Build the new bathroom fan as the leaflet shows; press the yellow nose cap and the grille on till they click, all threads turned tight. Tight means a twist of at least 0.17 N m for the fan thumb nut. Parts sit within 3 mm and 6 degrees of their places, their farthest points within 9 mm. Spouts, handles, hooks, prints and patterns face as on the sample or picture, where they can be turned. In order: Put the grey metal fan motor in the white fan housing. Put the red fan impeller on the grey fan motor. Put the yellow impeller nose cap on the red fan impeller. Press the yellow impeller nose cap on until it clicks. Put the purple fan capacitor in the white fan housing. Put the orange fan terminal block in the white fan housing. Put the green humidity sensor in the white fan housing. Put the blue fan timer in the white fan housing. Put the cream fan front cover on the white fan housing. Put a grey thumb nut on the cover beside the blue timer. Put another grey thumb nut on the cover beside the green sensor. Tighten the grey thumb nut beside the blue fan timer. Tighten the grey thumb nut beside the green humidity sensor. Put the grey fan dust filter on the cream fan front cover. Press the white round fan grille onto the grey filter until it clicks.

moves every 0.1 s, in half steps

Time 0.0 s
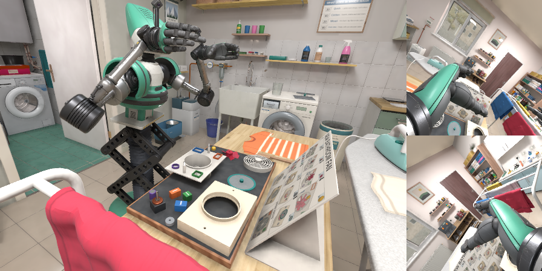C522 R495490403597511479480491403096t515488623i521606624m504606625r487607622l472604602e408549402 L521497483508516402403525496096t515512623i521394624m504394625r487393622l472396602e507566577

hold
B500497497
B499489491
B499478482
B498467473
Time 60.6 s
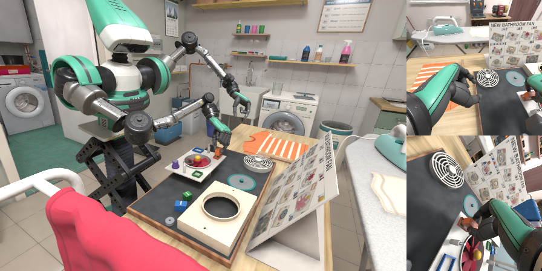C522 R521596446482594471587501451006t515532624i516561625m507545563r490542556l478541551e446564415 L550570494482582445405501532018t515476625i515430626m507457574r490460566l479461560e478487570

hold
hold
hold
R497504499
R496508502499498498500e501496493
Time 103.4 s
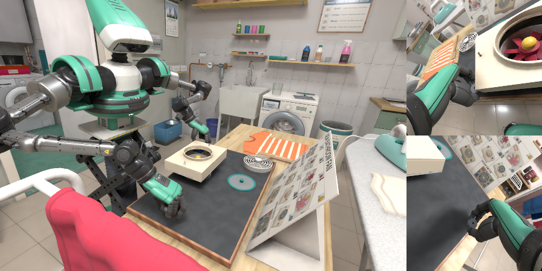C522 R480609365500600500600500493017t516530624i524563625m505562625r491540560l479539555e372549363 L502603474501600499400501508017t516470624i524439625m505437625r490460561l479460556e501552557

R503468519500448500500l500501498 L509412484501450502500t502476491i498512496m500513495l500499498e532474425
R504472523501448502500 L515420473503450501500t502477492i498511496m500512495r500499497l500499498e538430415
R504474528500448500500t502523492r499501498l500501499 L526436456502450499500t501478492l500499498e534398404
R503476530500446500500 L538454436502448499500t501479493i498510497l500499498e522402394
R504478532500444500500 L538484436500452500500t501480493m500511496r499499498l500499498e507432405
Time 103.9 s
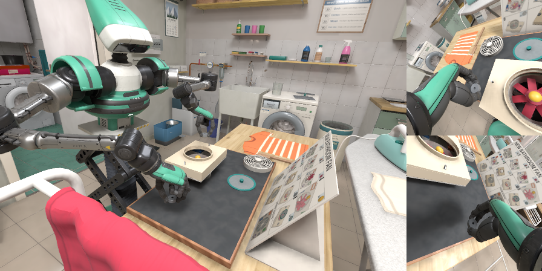C522 R481601372500600500591500541017t515530624i524563625m505562625r490540558l479540552e377550363 L507585464500600500408500461017t515470624i524439625m506437625r490459557l478459552e509534534

R505478534501442502500t502522492m501488495r500501499l500501499 L531512449500462500500e499460428
R506478536501442502500 L519520471500476500500t501481494i498509497r500499499e497480454
R505482538500444500500 L506510490r500498499
R505482538500444500500t501521492i498489496m499489495r500502499l500501499e550504504 Lt501482495m499511496
R505482538500444500500e554500507
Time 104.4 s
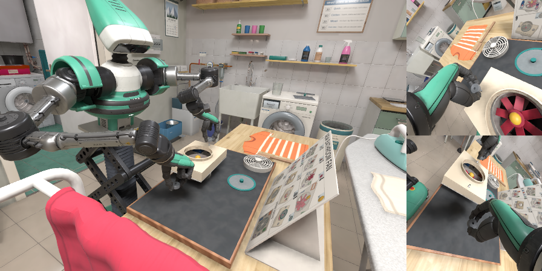C522 R482596382500600500557500582017t515530624i524562625m506563625r490542557l478541551e389552363 L512587456500600500417500444017t515470624i523439625m506437625r490457556l478458551e509528523

R504484537500444500500t501521493e558502509 Lt502482494i499508497m500510496
R504486537501444502500t502522492m500488495 L500500500t501483494m500509496
R507484537501444502500t503523492i497489496 Lt501484495i499507498
R505484538500444500500 Lt501482495
R505484538500444500500 Lt502479493i499509497m500510495
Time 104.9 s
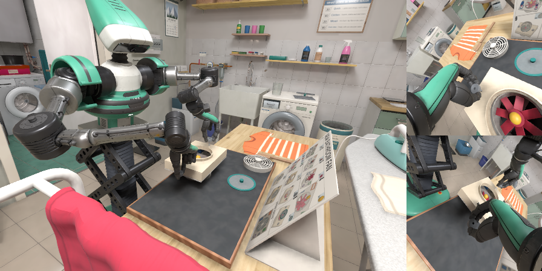C522 R484591392500600501507499600017t515530624i523562625m506563625r490543556l478542551e404553367 L512587456500600500417500444018t515471624i523439625m506437625r490457555l478458551e509528523

R505482538500444500500
R505484538501444502500t503524491i498488496 Lt502480493
R505484538501444502500m500487495e556480522
R505484538500444500500e551462518
R504482537500444500500t502524491e548450517
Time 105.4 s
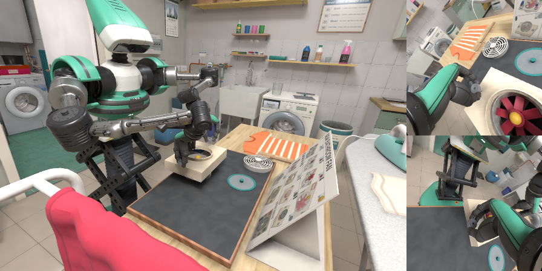C522 R485587403499600502454498589017t515530624i523563625m506563625r490543556l478542551e420548373 L512587456500600500417500444017t515470624i524439625m507437625r490457555l478458551e509528523

R504484537500446500500e547448520 Lt502479493m499512496
R505488538500446500500e546448525 Lm499512495
R505502534500448500500e542454527
R503518526500452500500t502523492m499488495e535464526
R502518515500468500500e524482519
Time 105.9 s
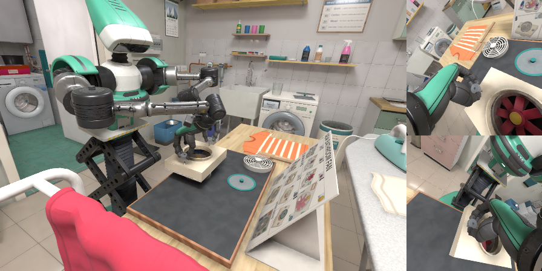C522 R487587412499600501417498556017t515530624i523563625m506563625r490543556l478542551e431536379 L512587456500600500417500444017t515470624i524439625m506437625r490457555l478458551e509528523

R501506506500488500500e508492507
hold
hold
Lt502480493m500511495
Rt501522492i499489496
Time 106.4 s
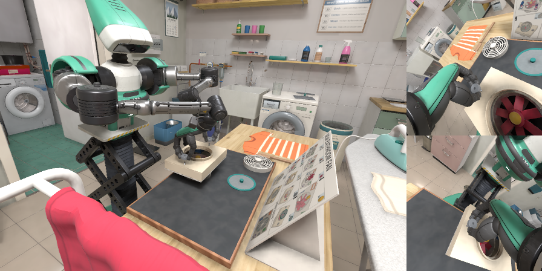C522 R487588412498600501414498552017t515530624i523563625m505562625r490543556l478542551e432535380 L512587456500600500417500444017t515470624i524439625m506437625r490457555l478458551e509528523

R500502500 L500500500
R500506500 L499504498502500499500
R500508500e501494502 L501508497e499490489
R500510500e501490502 L501510497e498486492
R500510500e500492500 L500510500e498488496
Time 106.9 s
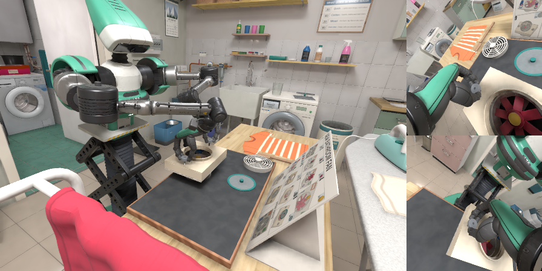C522 R487589412498600501414498552017t514530624i524562625m505562625r490543556l478542551e432534380 L512588456501600500417501444017t515470624i524439625m507437625r490457555l478458551e509527522

R498510501e500498500 L498512501e500494496
R500510500 L498510501e499498494
R500512500 L500510500e499492498
R500510500 L500508500
hold
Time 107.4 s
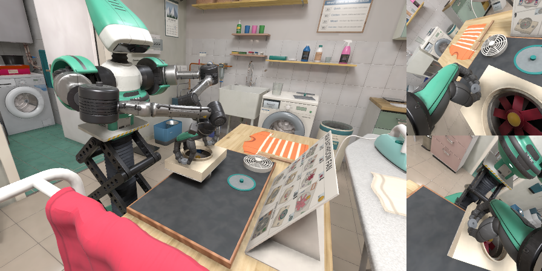C522 R487592413498600501414498552017t514530624i524562625m505562625r490543556l478542551e433534381 L512591456501600500417501444017t515471624i524439625m507437625r490457555l478458551e508525521

hold
R499500498499542498500 L500500500498542501500e498466526
R499498498499586498500 L499500503499586503500
R499498498501604497500e429504446 L497500504499602503500t503478493
R500500500502604499500t504522492m501488494 L499500503498604501500
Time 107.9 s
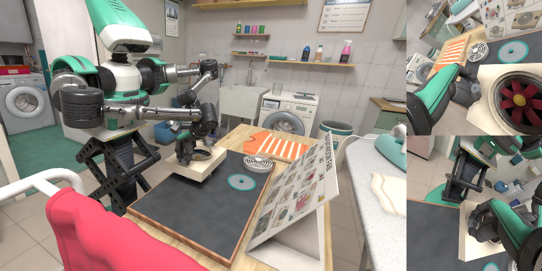C522 R487592412500600501450499586017t514530624i524562625m505562625r490543556l478542551e423535373 L512591456500600499400499491017t516471624i524439625m507437625r490457555l478458551e508520533

R499500498500604500500 L499500503500604500500
R499498498500606500500e411490458 L499500503500604500500
R499500498500606500500 L499500503498604501500
R497500499502604499500t504524492i497488496 L499500503498602501500
R497498499502594499500e432478480 L501500502498594501500
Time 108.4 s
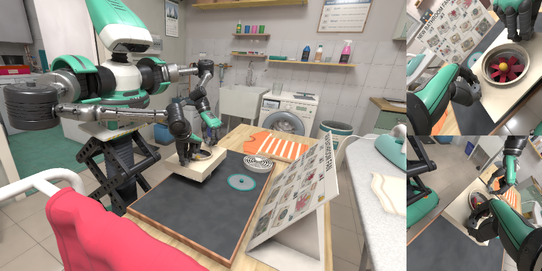C522 R487592412500600500543500590017t514530624i524562625m507563625r490543556l478542551e401533363 L511591456499600500436500577017t517470624i524438625m507437625r490457555l478458551e503522557

R497498499502582499500 L501500502498584501500e487496530
R497500499500578500500 L501500502498576501500t500479493i498510497
R498500501500576500500 L503500501500572500500
R498500501500572500500t504522492 L503500501500572500500e507510487
R498500501500574500500e497504499 L503500501498576501500
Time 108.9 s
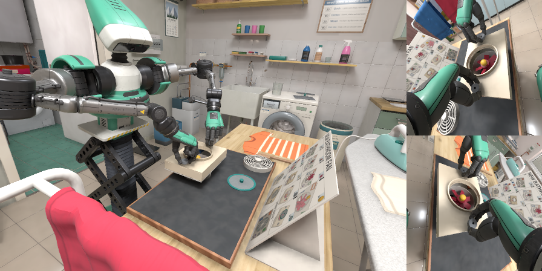C522 R487592412499600500592501540017t515531624i524563625m507563625r490543556l478542551e393527361 L511591456500600500503500600017t517470624i524438625m507437625r490457555l478458551e502522560

R498500501500582500500t504521493i497488496m499488495 L503500501498580501500
R500500500500588500500 L503500501499586503500t499480493e520528454
R500500500500594500500 L503500501501594502500
R500500500500600500500t502521492i498488496e574500518 L502500499500600500500e522516419
R501500502498604501500 L502500499500604500500
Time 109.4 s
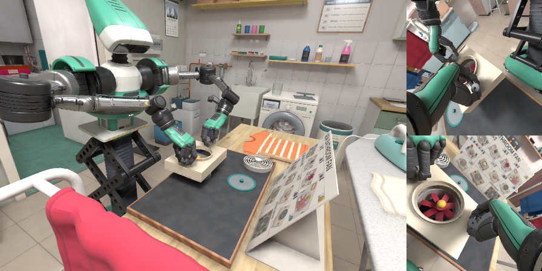C522 R487592412499600501591501458017t517530624i523563625m506562625r490543556l478542551e403529363 L512591456500600500576500565017t516470624i524438625m507437625r490457555l478458551e507528546

R503500501498604501500 L502500499501606502500e513512404
R503500501498604501500t501524491i498488496 L500500500501604502500
R501500502498604501500t502526490i498488496m500489495e590498551 L499500498501604502500e500500404
R501500502498604501500e582464557 L499500498503606501500
R501500502498596501500m500488495e569446558 L499500498502598499500
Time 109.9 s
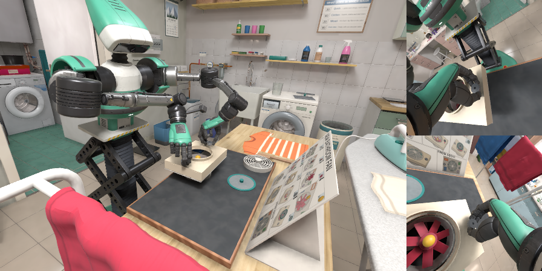C522 R487592413500600501517501401017t515530624i523562625m506562625r490543556l478542551e426527375 L512591456500600499596500474017t516470624i524439625m507437625r490457555l478458551e509529522

R500498500500560500500e539462538 L499500498500560500500
R500498500501522502500 L499500498501522502500
hold
Rt503524492m499488495
R500498500500500500500t502518494i498491497m499491496 Lt500485496i498507498m499508497
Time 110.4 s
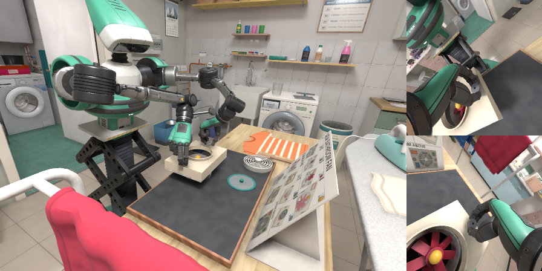C522 R487592413499600501490500401017t515530624i524562625m506562625r490543556l478542551e431523380 L512591456500600499586500449017t516470624i524439625m507437625r490457555l478458551e508529516

Rt501506498i499497499m500497499e502492504 Lt500495499i499502499m500503499
Rt500499500i500501500m501500500 Lt500501500i500499500m500499500
Rt500499500i500501500m501501500e502490504 Lt500501500
Rt500499500i500502500m500502500 Lt500501500i500498500m500498500
Rt500498500i500502500m500502500 Lt500502500i500498500m500498500
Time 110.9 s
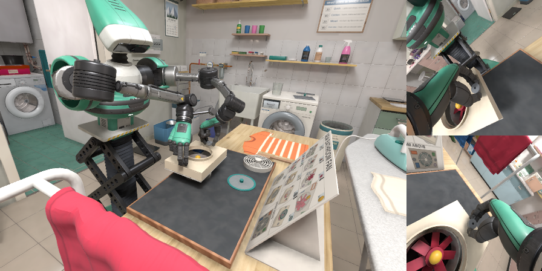C522 R487592413499600500490500401022t515528624i524564625m507564625r490543556l478542551e432521381 L512591456500600500586500449021t516472624i524437625m507435625r490457555l478458551e508529516

Rt500495500i500506500m500507500r500499501l500499501 Lt499505500i500492500m500494500r500501501l500501501
R500500500t500494500i500508500m500508500r500497503 Lt499508500i500491500m500494500r500501502l500500503
Ri500506500m500506500r500498506l501498505 Lt499505500i500493500r500501505l500501504
Rr500499504l501499504 Lt500502500i500498500r500501504l501503504
Rr500500503l501499506 Lr500502506l501502505
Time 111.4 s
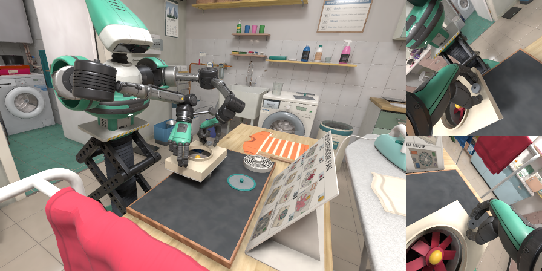C522 R487592413499600501490500401035t515522624i524572625m506572625r490540561l479540555e432521381 L512592456500600500586500449036t515479624i524428625m507429625r490458560l478460555e508529516

Rr500500502 Lr500500504l500500503
Rr500500502l500499504e499486503 L498498501r500499503l500500503
Rr500500502l500500502 Lr500500502
R500496500500492500500r500500502 L500498500500492500500
R498492501500452500500r500500502 L500494500501452497500l501500501
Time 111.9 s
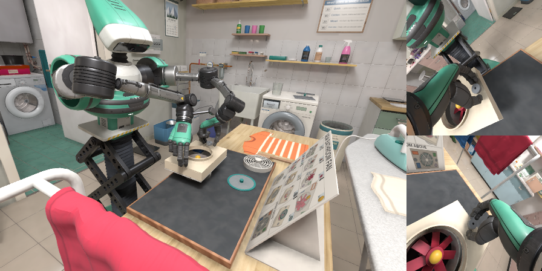C522 R487592413499600501492500400036t515521624i524572625m506572625r490540564l478539559e432519381 L512591456500600500587500451035t515479624i524428625m507428625r490459565l478461559e508529517

R500484500500410500500r500500502e444470460 L499484498501410497500r500501501
R498482501500390500500e424480449 L498480501500388500500
R497482504500384500500 L498480501497384499500r500500501e502490606
R498490501502384499500 L499490503498382501500e493488611
R499492498502386499500 L500492500498384501500e484484607
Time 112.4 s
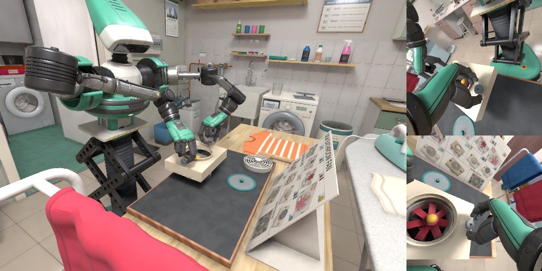C522 R487588413499600500578501438036t515521624i524572625m506572625r490540566l479539559e411515368 L512588456501600500590499544035t515479624i524428625m507428625r490460566l479461560e508527540

R497498499502392499500 L498498501498392501500e479486594
R499500498502398499500 L498498501497398499500
R501498497502410499500 L498496501497408499500e476472564
R500500500502420499500 L498498501497420499500e479460541
R502498499504426498500 L499498498498426501500
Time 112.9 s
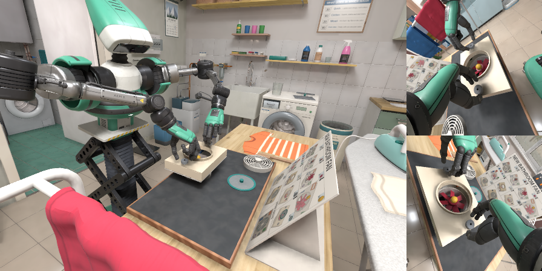C522 R486588413498600499597502523036t515521624i524572625m506572625r490540566l479539559e394518363 L512587456500600500520500598035t515479624i524428625m507428625r490460566l479461560e503521559

R503498496504428498500 L499498498498428501500
R501500497502430499500 L497502499500428500500e494488510
R502500499499430498500e507514496 L497500499500430500500e501518506
R503500501500426500500e516506500 L499500498500426500500e508534498
R503500501500418500500e548528508 L502498499500418500500
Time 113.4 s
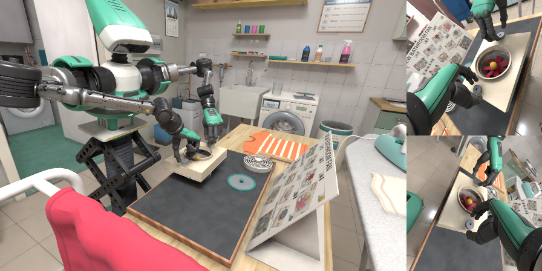C522 R487588412500600500562500579036t515521624i524572625m506572625r490540566l479539559e398522363 L511588456499600500455500589035t515479624i524428625m507428625r490460566l479461560e502521561

R501498502500410500500 L504496498499410498500
R498504501501402502500 L502502499500400500500
R502498499500392500500e589516533 L501498497500390500500e524488402
R502504499500384500500 L502504499502386499500
R502510499500384500500e595508555 L503512501502384499500e516504379
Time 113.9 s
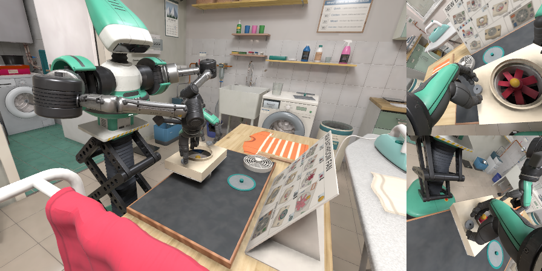C522 R487588413500600501471499596036t515521624i524572625m506572625r490540566l479539559e418529370 L511588455500600498401500515035t515479624i524428625m507428625r490460566l479461560e508520541

R501516502500384500500e588504559 L500516500502382499500e505514385
R501516502497384499500e577500560 L498518501503384501500e493492388
R500514500497414499500e550500545 L496514502503414501500e491476418
R499504498497460499500 L498502501502460499500e491484459
L498500501503490501500
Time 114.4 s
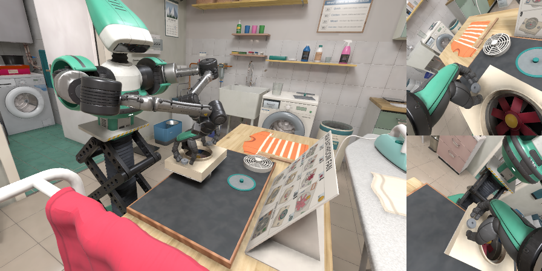C522 R487592413500600502410499544036t515521624i524572625m506572625r490540566l479539559e434529382 L511591455501600498422500438035t515479624i524428625m507428625r490460566l479461560e507519519

hold
Rm500499500 L500498500i499501500
Rt500505500i500495500m500494500 Lt500494500i500506500m500506500
R499500498497502499500t500511500i500489500m500488500 L501498502501502502500t500488500i500511500m500511500
Ri500489500 Lt500494499i500503499m500503499l500500499
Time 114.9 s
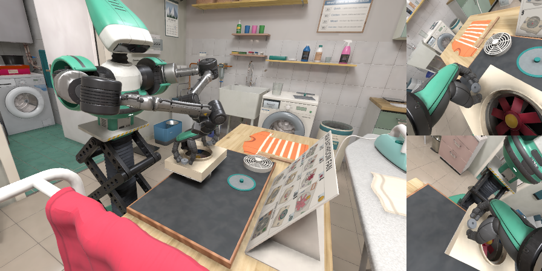C522 R487592413500600501410500545027t515525624i524568625m506567626r490540566l479539559e434529382 L511591456500600499422500438025t515474624i524434626m507433625r490460566l479461560e507519519

R499498498498504501500t500508500i500495500m500494500 L499498503500504500500t501481494i498509497m499508496r500500498l500500498
R499500498498528501500t500499500i499500500m500498499 L498500501500528500500t503470487i497515494m499513493r500500497l500500497
R500500500499568498500t502516495i498493498m499491496r500500499l500500499 L500500500498566501500t504463482i497520493m499517492e502480549
R499500498499594498500t504530488i498485495m499484492r500500497l500500497 L501498502498594501500t504465483m499515494r500500497l501499497
R499500498502604499500t505536483i498481492m499480490l501500497e430500447 L501498502500604500500t504465483i497521492m499516493r500500497
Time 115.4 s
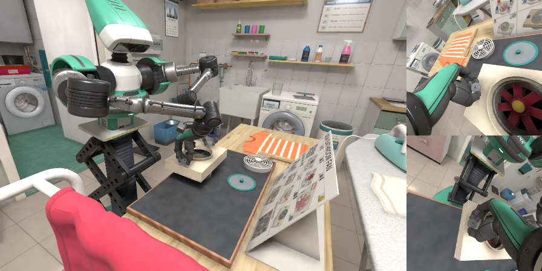C522 R487592412500600499437501578018t515530624i523564625m506563626r490540565l478539558e427530376 L511591456499600499403499477017t515468623i524435625m506437623r490460563l479460557e507516528

R499500498502606499500r500500497 L498498501500604500500l501499498
R499498498499606498500t505535484i496480493m499480491r500500497l501501498e414492452 L498498501498604501500r500500497l500500498e486500604
R497498499499606498500t506534485i496481493l500500498 L498498501498606501500l500500498
R497498499501606497500t506533485i496482493m497481491r500500497l500500498e413482466 L498498501498606501500e480508591
R497500499501598497500t506530487i497484494m496483492r500500497l500500498e447486483 L500498500498598501500r500499498l500499498e478500567
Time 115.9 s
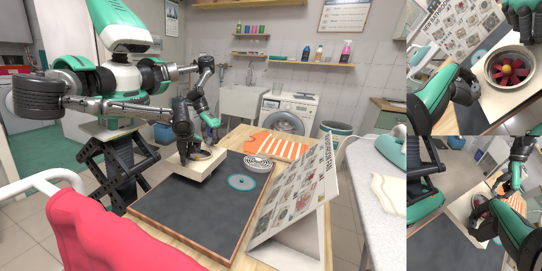C522 R487592412499600498530502595017t514530624i525562625m509563625r490540560l479540555e405527364 L511591456499600500427499568016t516468623i523435625m504438623r491460559l479460553e504516554

R497500499501586497500t505526490i497487495m497485493l500501498e442470486 L500498500498584501500e485490538
R497500499501576497500t504523492i498488496m499488495r500501498l500501498e459456495 L500498500498576501500
R497500499501572497500t503521492i498488496l500501498 L502498499498572501500t502465483r499499498l500499499
R498500501499570498500t502521493m499489496r499501498 L502500499500568500500e506528506
R498500501500568500500i497489496l500501499e490488499 L502500499500568500500
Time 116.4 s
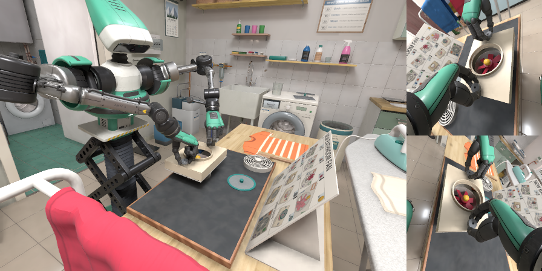C522 R487592412500600499586501551017t516530624i524563625m506562625r490541557l478541552e395517363 L512591456499600500490500599016t516468623i523436625m504438623r490458556l478458551e502517559

R498500501500570500500t503523492i498488496m500488495r499501499e494524494 L500500500498574501500r500498499e505520497
R498500501500578500500t503524492i498487496r500502499e503546494 L499498498498580501500e516536475
R500500500499586498500t503525490i498486495m500487494 L499498498500586500500t502466484m501515494
R500500500499596498500t503527490 L498500501500594500500
R500500500499604498500t503526490 L498498501498602501500e523520421
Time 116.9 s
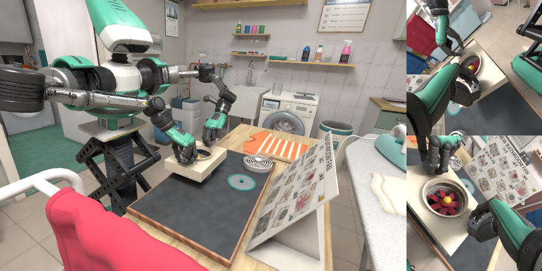C522 R487592412499600499597501477017t515530624i524563625m506562625r490543556l478542551e400524363 L512591456499600500561500579016t515468623i523436625m504438624r490457556l478458551e506527551

R500500500499606498500 L497498499498606501500t502467484i498520493
R500500500500608500500e601500542 L497498499500608500500e513504399
R501500502498608501500e602492553 L499500498500608500500t501468485i498519493m501514493
R501500502498606501500 L500498500502606499500t501469486i497518494
R499500503498606501500e580488558 L500498500501606497500t501470487i497517494m501513494
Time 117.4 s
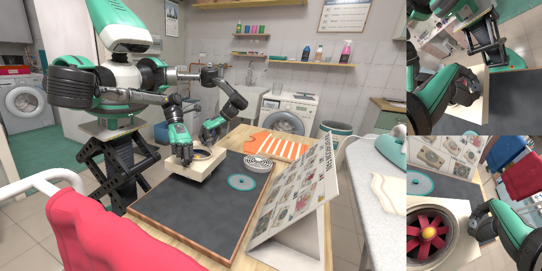C522 R487592412500600500534499406017t515530624i524563625m506562625r490543556l478542551e423524374 L512591456499600499600501492016t514468623i524436625m505437624r490457556l478458551e509529526

R498500501499596503500e564460558 L499498498501596497500t502471488i497516494
R498498501499558503500 L500498500502558499500t502472488m500513494
Re512488514 Lt502473488
R498500501500504500500 L500498500501504497500t503473489i498515495m500512495
L500498500m500513494
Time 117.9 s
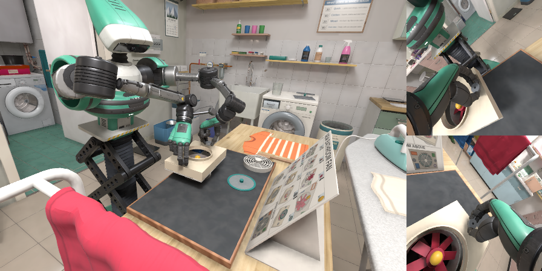C522 R487592413500600499489499401017t515530624i524563625m506562625r490543556l478542551e432519382 L511591456499600500586501449017t512468623i524436625m506437624r490457556l478458551e508529516

Lt504472488i497515494
hold
hold
Lt506472489
Lt506475490i498514495m499512494
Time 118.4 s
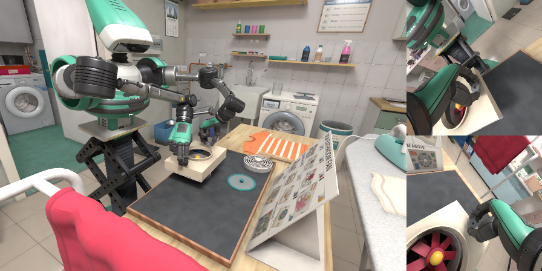C522 R487592413500600499489499401017t515530624i524563625m506562625r490543556l478542551e432519382 L511591456499600500586501449017t512468623i523436625m507436624r490457556l478458551e508529516

Lt505480493i498511496m499510496
L501496502t505479493
Li498512496
Lt505477492m499511496
Rt502524491m500488495 L500498500t505476491i498513496m499511495
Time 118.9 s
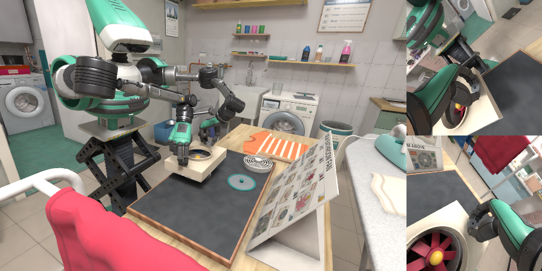C522 R487592413500600499489499401017t515530624i524563625m506561625r490543556l478542551e432519382 L512591456499600500586500449017t513469624i523436625m506437624r490457556l478458551e508529516

Rt501512497i499493498m500494498 Lt503488496i499506498m500506498
Rt500499500i500501500m499500500e504488507 Lt500501500i499500500m501500500
R500498500m500501500 Li500499500m501499500
Rt500499500i500502500m500502500 Lt499502500i500499500m500498500
Rt500499500i500502500m500502500 Lt500502500i500498500m500498500
Rt500497500i500503500m500503500 Lt500503500i500497500m500497500
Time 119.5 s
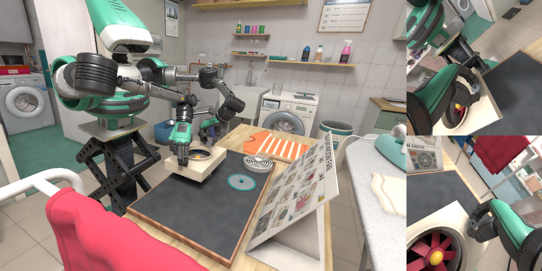C522 R487592413500600499489499401022t515527624i524565625m506564626r490543556l478542551e432517382 L512591456499600500586500449023t513472624i523434625m506434625r490457556l478458551e508529516

Rt500493500i500506500m500509500r500499502l500500502 Lt501507500i500493500m500493500r500501502l500500502
Ri500506500m500507499r500498506l501498505 Li500495500r500502506l501502505
Rt500497500r500499504l500499503 Lt502504500m500497500r500502504l500501503
Rm501501500r500499503l501498505 Lr500502507l501502505
Rr500498504l500499504 Ll500500503
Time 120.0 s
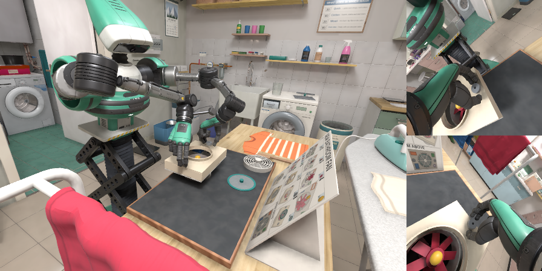C522 R487592413500600499489499401035t515521624i524572625m506572625r490541561l478540555e432517382 L512591456499600500586500449035t514478624i523428625m506428625r490459561l478460555e508529516

Re500488504 Lr500501505l500500502
Lt500500501m500500501l500500502
Rr500500502l501500501 L498498501
R498496501501470502500 L498496501500470500500
R500488500503422501500r500501501e455474468 L500488500499422498500l500501501e511500558
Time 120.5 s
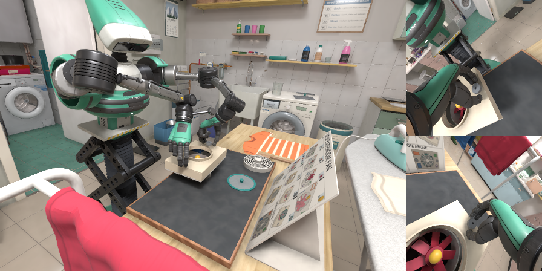C522 R487592413499600500498500400035t515522624i524572625m507572626r490539565l479539559e431515382 L512591456500600500590500456035t515478625i523428625m506428626r490460566l478460559e508529518

R500482500503394501500r500501501e428478448 L499484503499392498500e510492588
R496480502500386500500e412492439 L497480504500384500500e504492603
R498482501502384499500e400496443 L498482501500384500500e494486609
R497494499502384499500e396508448 L498494501500384500500e487488608
R499498498502388499500 L500496500497388499500
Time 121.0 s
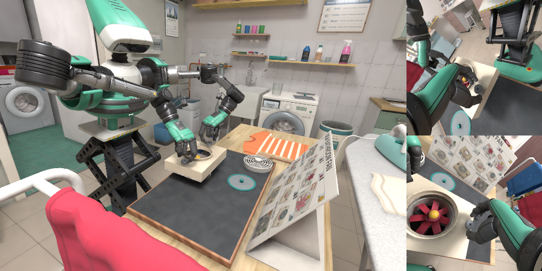C522 R487588413499600500586501448035t515522624i524572625m507572626r490540566l479539559e408512368 L512587456501600501583499556035t515478625i523428625m506428626r490460566l478461560e508526543

R497502499502396499500 L498500501498396501500
R500500500502406499500e438508484 L498498501498404501500e475474566
R502498499502418499500 L497498499497416499500
R503498496502426499500e483502498 L497498499497426499500e481460531
R503500496502430499500e492522493 L500498500498430501500
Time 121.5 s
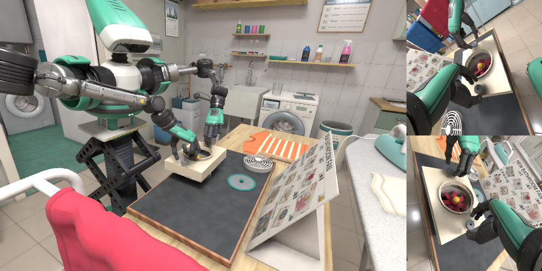C522 R486588413498600500595502530035t515522624i524572625m507572626r490540566l479539559e394515363 L511587456500600499513501599035t515478625i523428625m506428626r490460566l478461560e502519559

R503498496502430499500 L500498500500430500500e489468509
R499500498502430499500 L497498499500430500500e497500506
R500502500502432499500 L497502499500432500500e506530503
R501498502500426500500e518516499 L501498497500426500500e511530491
R500500500500416500500e550534509 L502500499500416500500
